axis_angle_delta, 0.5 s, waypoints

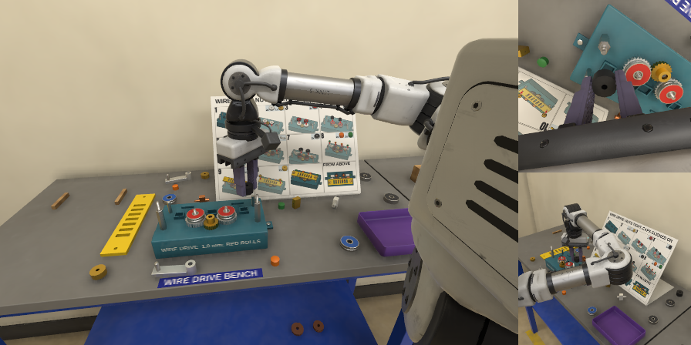R 619 161 121, 0 -1 -100, -70 72 -1, 26. Base. Camera 143 184 412, 88 -9 -47, -11 -99 -1

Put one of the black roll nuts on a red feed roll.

position: -1.7 4.8 -0.1; rotation: 0.01 0.02 1.00 15.7; gripper: 0.0
base: 0.0 0.0 0.0
